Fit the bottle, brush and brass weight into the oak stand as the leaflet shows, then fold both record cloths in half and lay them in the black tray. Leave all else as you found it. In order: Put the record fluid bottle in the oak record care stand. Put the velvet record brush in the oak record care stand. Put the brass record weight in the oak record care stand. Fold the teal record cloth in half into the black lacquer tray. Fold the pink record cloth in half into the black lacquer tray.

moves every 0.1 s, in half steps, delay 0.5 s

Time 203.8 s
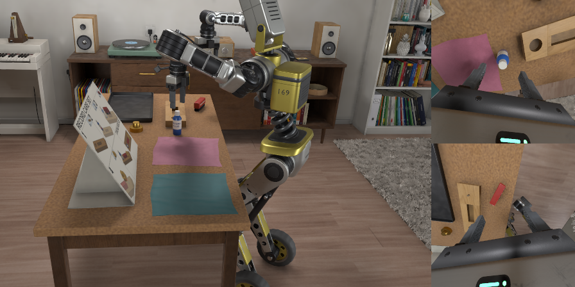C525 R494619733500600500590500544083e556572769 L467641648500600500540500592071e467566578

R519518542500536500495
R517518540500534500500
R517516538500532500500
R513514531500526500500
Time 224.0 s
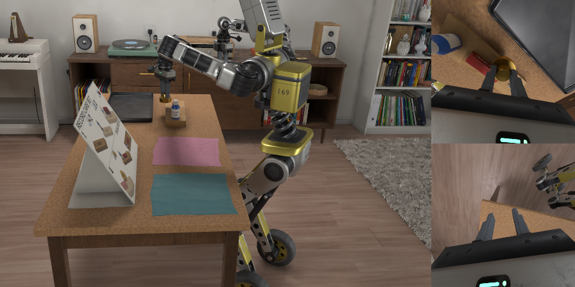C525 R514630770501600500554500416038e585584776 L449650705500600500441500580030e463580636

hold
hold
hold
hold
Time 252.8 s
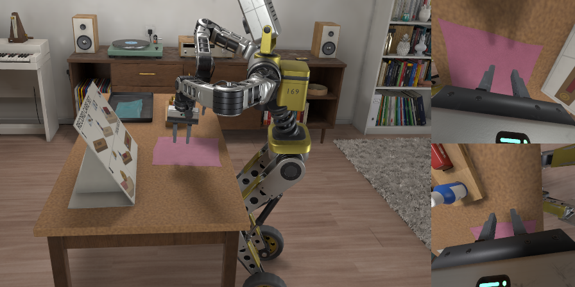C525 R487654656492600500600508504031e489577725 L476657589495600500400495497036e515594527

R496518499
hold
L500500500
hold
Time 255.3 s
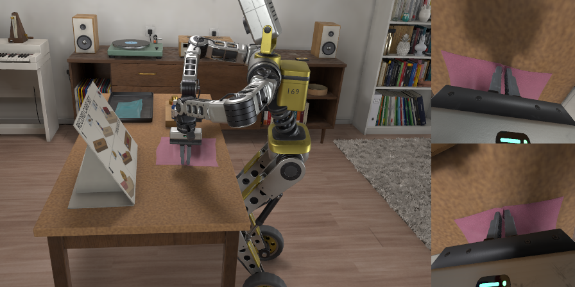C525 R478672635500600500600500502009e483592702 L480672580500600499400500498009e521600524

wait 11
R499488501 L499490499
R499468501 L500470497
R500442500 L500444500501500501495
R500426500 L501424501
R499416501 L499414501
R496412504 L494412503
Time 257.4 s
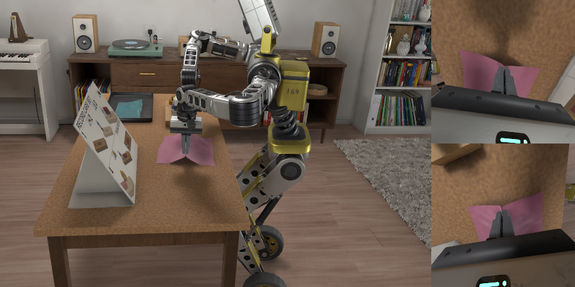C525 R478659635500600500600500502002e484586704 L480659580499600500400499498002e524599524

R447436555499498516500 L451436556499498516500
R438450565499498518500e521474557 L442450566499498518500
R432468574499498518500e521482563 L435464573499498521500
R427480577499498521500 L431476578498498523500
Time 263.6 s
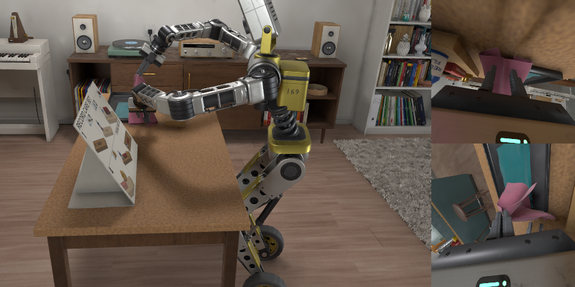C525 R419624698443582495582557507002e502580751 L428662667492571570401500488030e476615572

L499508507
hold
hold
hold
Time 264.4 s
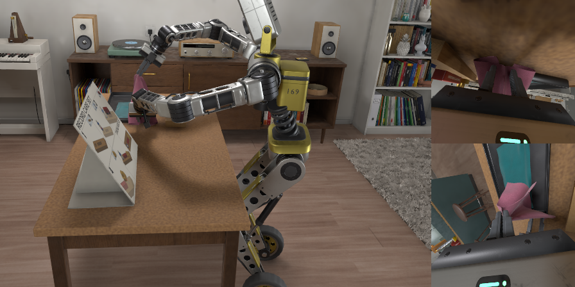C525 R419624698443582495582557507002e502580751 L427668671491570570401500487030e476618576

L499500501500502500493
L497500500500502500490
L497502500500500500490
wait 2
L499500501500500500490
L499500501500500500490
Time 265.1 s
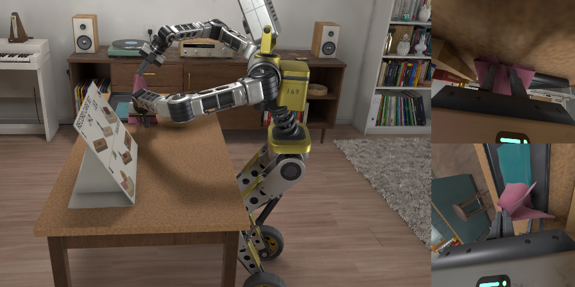C525 R419624698443582495582557507002e502580751 L427668671491571570401499488030e476618577

L500500500500500500492
L501500501500500500495
hold
hold
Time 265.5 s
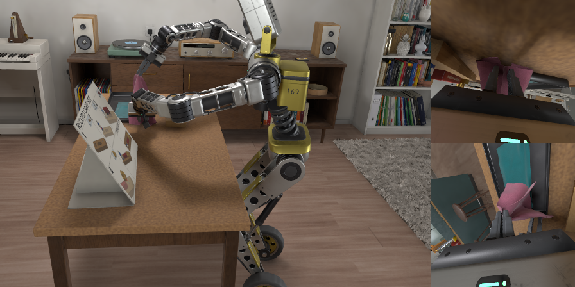C525 R419624698443582495582557507002e502580751 L427668671491571570401499488020e476619577

hold
hold
hold
hold
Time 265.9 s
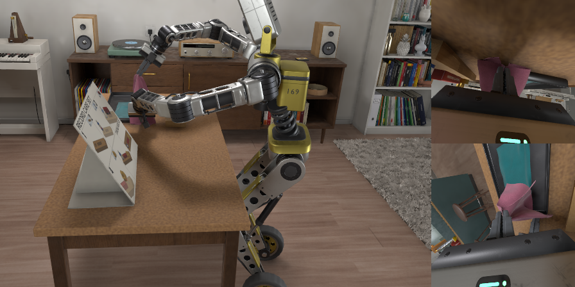C525 R419624698443582495582557507002e502580751 L427668671491571570401499487003e476618577

hold
hold
hold
hold
hold
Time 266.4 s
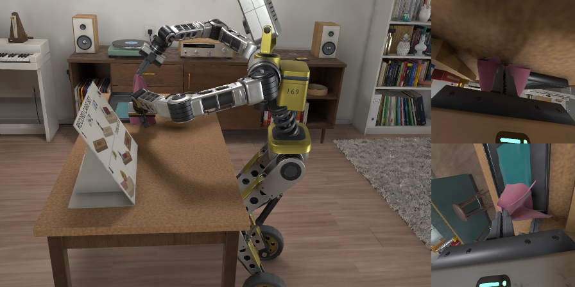C525 R419624698443582495582557507002e502580751 L427668671491571570401499487003e476618577

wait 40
L500492494496498502500
L499484486490498505500
L498474476486496509500
L499470472483496509500e498446479
L499466469482496511500e499446480
L499464469481496512500e499448486
L499464469481494512500e501450487
L499464472479494511500e501456493
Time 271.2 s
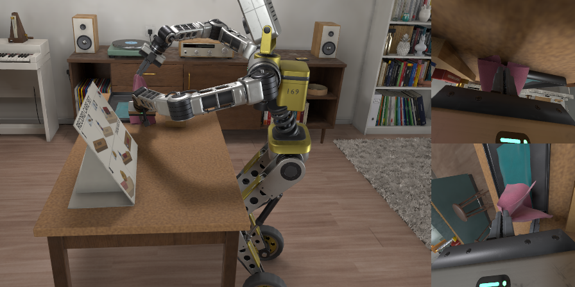C525 R419624698443582495582557507002e502580751 L427667670489573568401497487003e476616576

L498464473479494511500e503460494
L498464473481496512500e503458497
L498464473481496512500
L498462476479494511500
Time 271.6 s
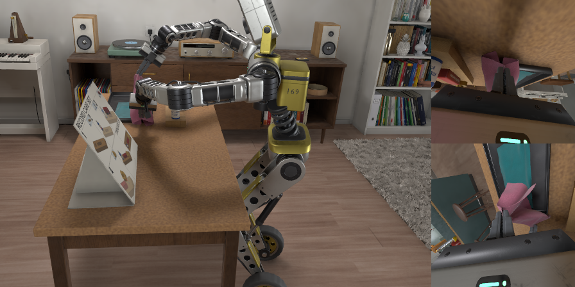C525 R419624698443582494581558507002e502580751 L426660664481579558402487485003e475605572

L496462478479494511500
L496462480478496512500
L496460480478496512500
L498460482478494512500
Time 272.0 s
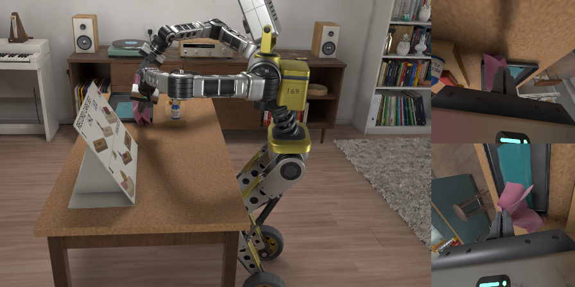C525 R419624698443582495581558507002e502579751 L426652658471585545404477483003e476596570

L495462482479494514500
L494460483479494514500
L495460485478494512500
L496460483478494512500
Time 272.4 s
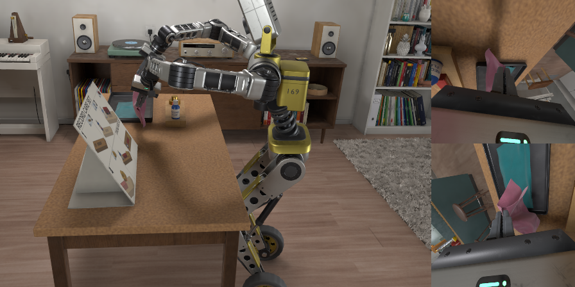C525 R419624698443582495582557507002e502580751 L425644653463588530407466484003e477587571

L496462483479496511500
L497464486482496511500
L497472489486496509500
L498480493489498506500
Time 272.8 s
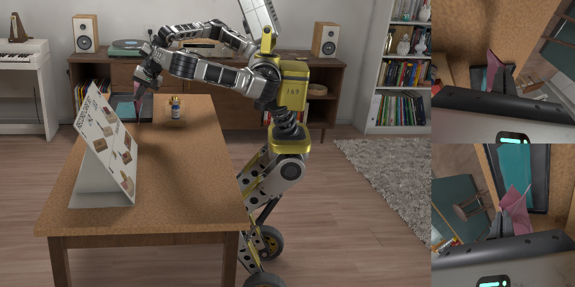C525 R419624698443582495582557507002e502580751 L424635649453587515412455487003e477580574

L498488496493498505500
hold
hold
hold
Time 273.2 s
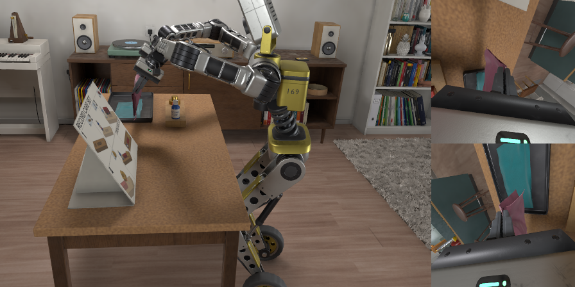C525 R419624698443582495582557507002e502580751 L424627645446584500416446491003e479573578

hold
hold
hold
hold
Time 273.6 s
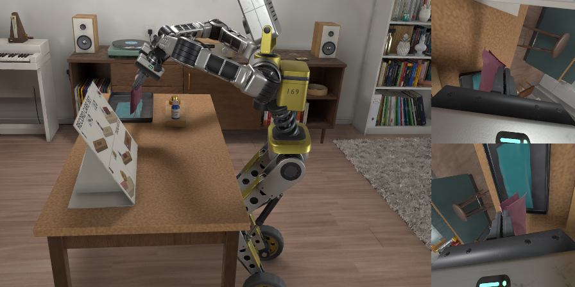C525 R419624698443582495582557507002e502580751 L423624645443582494419442493003e479571580

hold
hold
hold
hold
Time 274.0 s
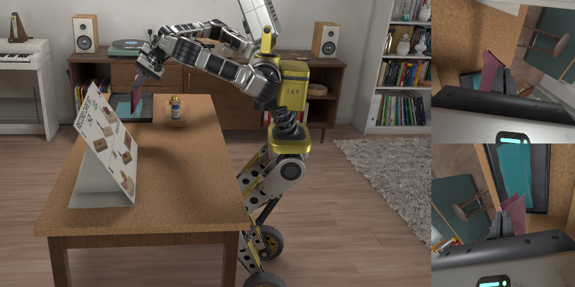C525 R419624698443582494582557507002e502580751 L423624645443582494419442493003e479571580

R489502512500500503500 L489504512500500503500
R478506526499500507500 L480506525500500506500
R465510541499498510500 L468510541499500510500
R455512551499498513500 L458510551498498514500
R449512559498498517500 L452512561499498516500
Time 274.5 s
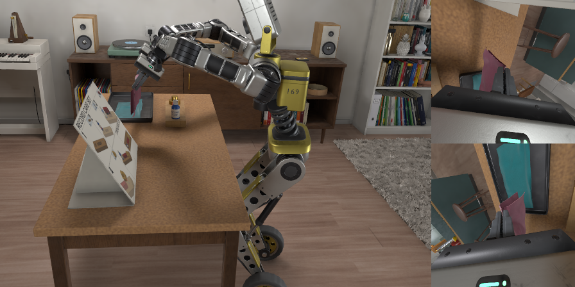C525 R419624698443582495582557507002e502580751 L423624645443582495419443493003e479571580

R445512566498498517500 L449512564498498517500
R443512567498498517500 L447512566498500517500
R445512566499500518500 L446512567499500518500
R445512566499500518500 L446512567499498518500
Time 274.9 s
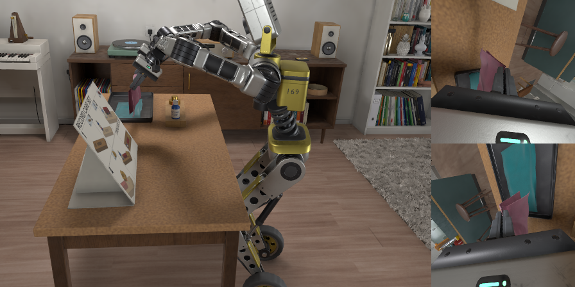C525 R414625703439579494579561507002e503582753 L419625649440579494421439493003e478573585

R443512565498498517500 L447514566498498520500
R446520559498498517500 L450522560498500517500
R452532549499500516500 L455532551499500516500
R464546530499500510500 L466544531
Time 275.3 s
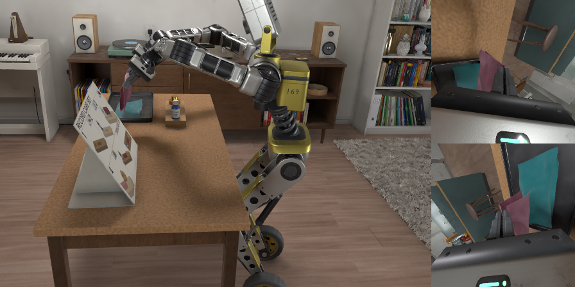C525 R403628716431572492571570507002e504588756 L409628663431572492428431493003e476578602

R481556512 L481554512
R503556503501500499500 L503556503500500500500
R524552503501500496500 L524554503501500496500
R538546506501500493500e519502523 L538548506501500493500
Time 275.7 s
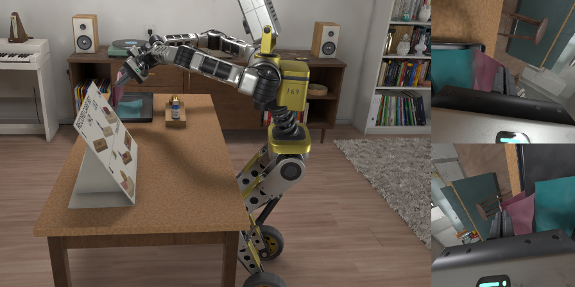C525 R391631730422562490562578507002e503594756 L397632676423563490438422493003e478587621

R544544505501500490500e524498525 L543544504500500492500
R545542504501500490500e522498523 L545544504501500490500
R547544505500500492500e526502524 L545542504502500491500
R547542505501500493500e525506523 L546542507502500491500
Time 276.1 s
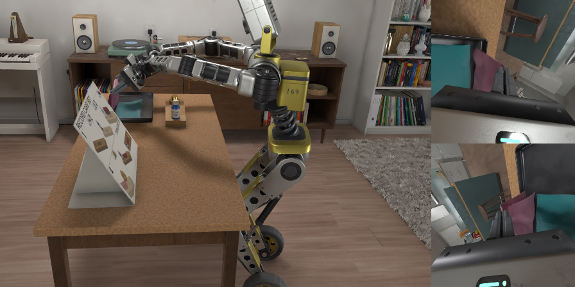C525 R386642734420560490559580507002e501601754 L393642681421560490441420493003e480597629

R546544507501500490500 L546544507501500490500e500500500
R544544505501500490500 L545544504501500490500e499502501
R544542505500500492500 L544540505500500492500e500508497
R537536504501500493500 L537534504500500492500
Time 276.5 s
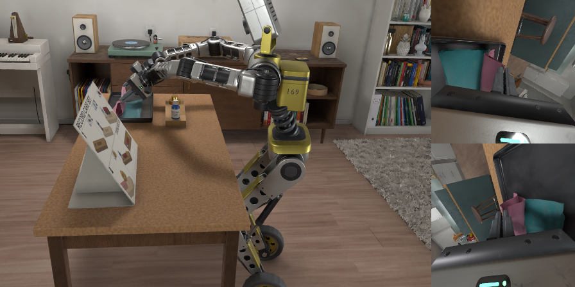C525 R395652735424564491564576508002e505601759 L402652682424564490436423492003e479598626

R527524503501500496500 L527524503
R516514501501500496500 L516514501500500497500
hold
hold
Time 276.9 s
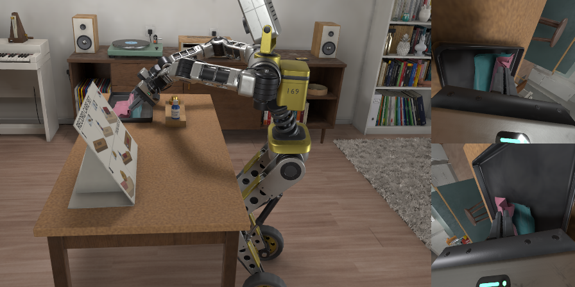C525 R405661736428569491568572508002e510602763 L412661683428569492431428491003e478598625

hold
hold
R499500501500500500508 L500500500500500500507
hold
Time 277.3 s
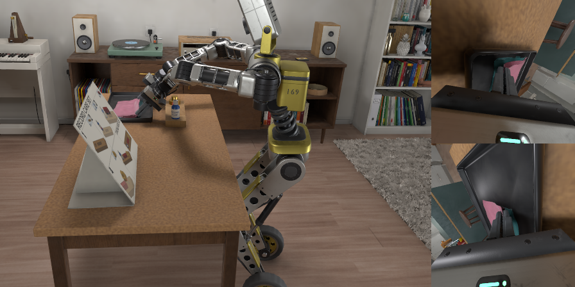C525 R411667737431572491571570508002e513604766 L418667683431572491429430491003e478600625

hold
hold
hold
hold
hold
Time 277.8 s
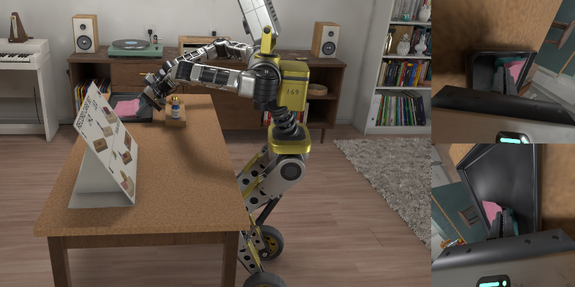C525 R411667737431572492572569509011e513604765 L418667684431572491428431491009e478600625

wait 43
R507494501500500500504 L504492501500500500505
R518480501 L517480502
R527462503500500500503 L527462503500500500504
R530446503 L531446504
R533430503 L533430503501500499500
R534410501500500497500 L534412501501500496500
R537410499501500487510 L537410493501500487510
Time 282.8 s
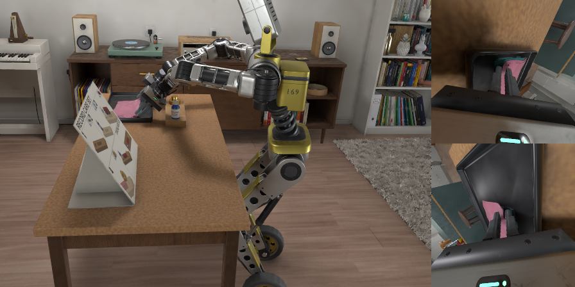C525 R412667737431572492572569509014e514603766 L418666684431572491428431492013e478600625

R539426490503500476500 L543424483503500476500
R539444484504500466510 L544444476503500467510
R539456481504498463500 L543458471504500463500
R540464483504500460510 L543464471503500462510
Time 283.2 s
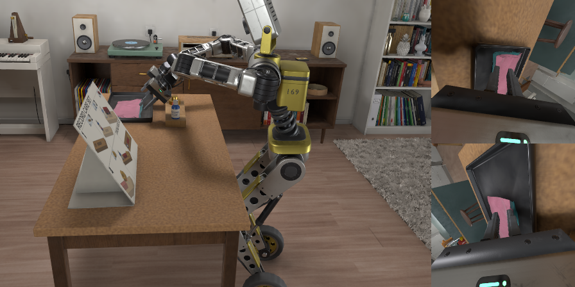C525 R418656738431572492572569509017e521599770 L425656684431572492428431491017e477592622

R540466483504500460500 L541466473503500462500
R539464481506500462509e471462473 L543464474506500462510
R539462481504500463500e472460471 L543464471506498462500
R539462481504500463509 L543464471504498463509
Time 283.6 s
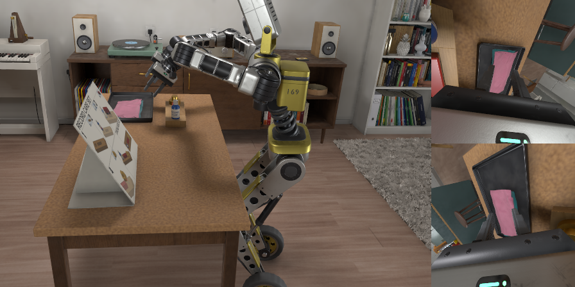C525 R426639737443582493581558510037e523592771 L434639681443582494419443490037e477581615

R539464484504500463500 L543464474504500463500
R535468486504500469505 L536468479503500467504
R526476489503500476500 L528476482502500474500
R515486492502500486500 L518486489501500484500
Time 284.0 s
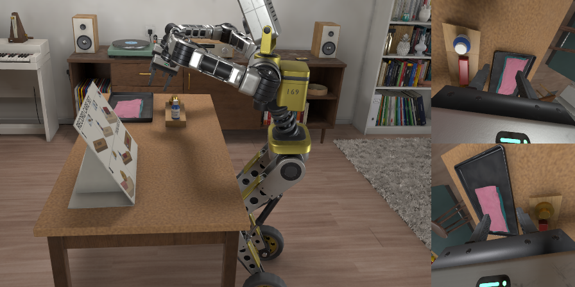C525 R435631733468595496594532511056e518585766 L443631676468595497406468489057e476579607

R506494497501500493500
hold
hold
hold
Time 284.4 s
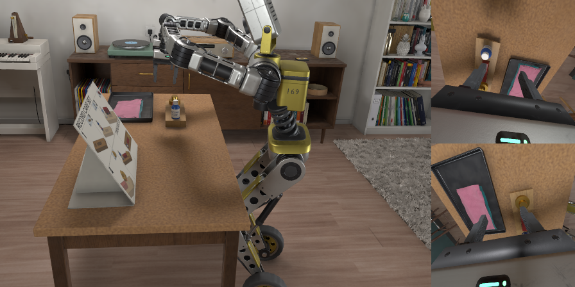C525 R443624730493600499599507512070e512579760 L452623670493600500401493488070e475578602

hold
hold
hold
hold
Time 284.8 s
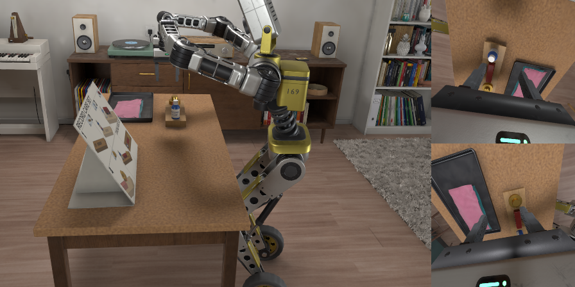C525 R445621729500600500599500512070e510578758 L454621669500600500401500488070e475578601

hold
hold
hold
hold
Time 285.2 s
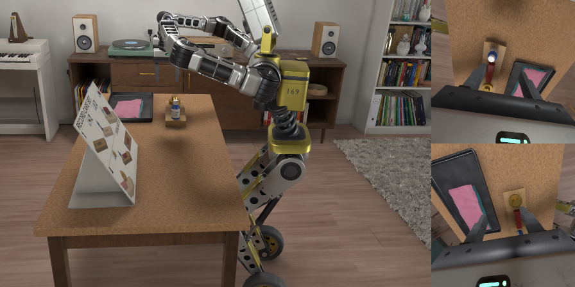C525 R445622729500600500599500512070e510578758 L454622669500600500401500488070e475578601

hold
hold
hold
hold
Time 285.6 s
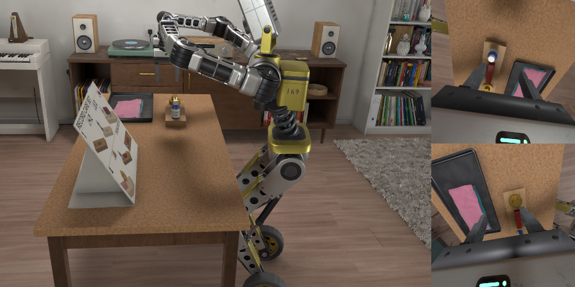C525 R445622729500600500599500512070e510578758 L454622669500600500401500488070e475578601

done
